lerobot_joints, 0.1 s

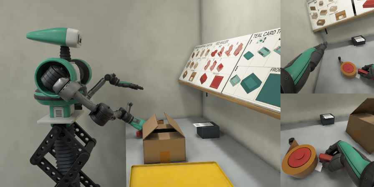R joints 48 -5 -90 72 -7 -72 138, 460 203 28, 33 52 -79, 85 -53 1, 17, tips 15 28 125, 21 60 125, 4 60 125, -12 59 122, -28 58 110. L joints -20 24 41 144 45 -75 24, 374 367 255, 37 -23 -90, -89 -36 -27, 27, tips 55 -104 74, 26 -142 100, 4 -151 106, -18 -145 97, -40 -123 85. Torso joints 323. Base. Camera 419 -1352 503, 1 99 -14, 100 -2 -6
{"right_j1.pos": 47.9, "right_j2.pos": -4.9, "right_j3.pos": -89.6, "right_j4.pos": 72.5, "right_j5.pos": -6.7, "right_j6.pos": -72.0, "right_j7.pos": 138.4, "right_grip.pos": 18, "right_thumb_x.pos": 14.9, "right_thumb_y.pos": 28.3, "right_thumb_z.pos": 124.6, "right_index_x.pos": 21.2, "right_index_y.pos": 59.7, "right_index_z.pos": 125.5, "right_middle_x.pos": 4.4, "right_middle_y.pos": 60.5, "right_middle_z.pos": 125.0, "right_ring_x.pos": -12.5, "right_ring_y.pos": 58.6, "right_ring_z.pos": 122.4, "right_little_x.pos": -28.1, "right_little_y.pos": 57.8, "right_little_z.pos": 109.8, "left_j1.pos": -19.8, "left_j2.pos": 24.0, "left_j3.pos": 41.4, "left_j4.pos": 143.8, "left_j5.pos": 45.2, "left_j6.pos": -74.7, "left_j7.pos": 24.4, "left_grip.pos": 28, "left_thumb_x.pos": 55.1, "left_thumb_y.pos": -104.0, "left_thumb_z.pos": 74.2, "left_index_x.pos": 26.2, "left_index_y.pos": -141.5, "left_index_z.pos": 99.6, "left_middle_x.pos": 4.1, "left_middle_y.pos": -150.5, "left_middle_z.pos": 105.8, "left_ring_x.pos": -17.7, "left_ring_y.pos": -144.8, "left_ring_z.pos": 96.9, "left_little_x.pos": -39.8, "left_little_y.pos": -123.5, "left_little_z.pos": 84.8, "t1.pos": 322.8, "forward.pos": 0.0, "left.pos": 0.0, "turn_left.pos": 0.0}

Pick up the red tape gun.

{"right_j1.pos": 48.5, "right_j2.pos": -4.4, "right_j3.pos": -88.5, "right_j4.pos": 75.1, "right_j5.pos": -5.8, "right_j6.pos": -73.8, "right_j7.pos": 137.1, "right_grip.pos": 2, "right_thumb_x.pos": 18.8, "right_thumb_y.pos": 61.9, "right_thumb_z.pos": 110.9, "right_index_x.pos": 20.1, "right_index_y.pos": 41.6, "right_index_z.pos": 118.9, "right_middle_x.pos": 4.4, "right_middle_y.pos": 53.4, "right_middle_z.pos": 122.0, "right_ring_x.pos": -12.5, "right_ring_y.pos": 54.6, "right_ring_z.pos": 120.9, "right_little_x.pos": -26.9, "right_little_y.pos": 55.1, "right_little_z.pos": 108.7, "left_j1.pos": -19.8, "left_j2.pos": 23.9, "left_j3.pos": 41.4, "left_j4.pos": 143.9, "left_j5.pos": 45.2, "left_j6.pos": -74.7, "left_j7.pos": 24.4, "left_grip.pos": 29, "left_thumb_x.pos": 55.1, "left_thumb_y.pos": -103.9, "left_thumb_z.pos": 74.3, "left_index_x.pos": 26.4, "left_index_y.pos": -143.7, "left_index_z.pos": 96.2, "left_middle_x.pos": 4.1, "left_middle_y.pos": -153.4, "left_middle_z.pos": 101.6, "left_ring_x.pos": -17.7, "left_ring_y.pos": -145.2, "left_ring_z.pos": 96.5, "left_little_x.pos": -39.9, "left_little_y.pos": -124.5, "left_little_z.pos": 84.0, "t1.pos": 322.6, "forward.pos": -0.1, "left.pos": 0.2, "turn_left.pos": 0.0}
